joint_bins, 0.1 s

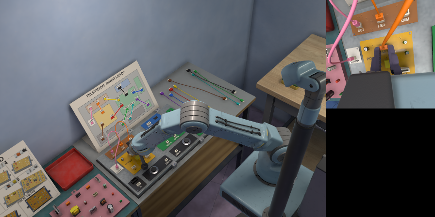R joints -53 51 -21 97 -65 11 100, 601 347 69, 61 1 -79, 0 -100 -1, 15. Torso joints 573. Base. Camera -267 877 1343, 53 -46 -71, -71 -70 -7

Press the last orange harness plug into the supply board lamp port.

128 128 128 128 128 128 128 1 128 128 128 128
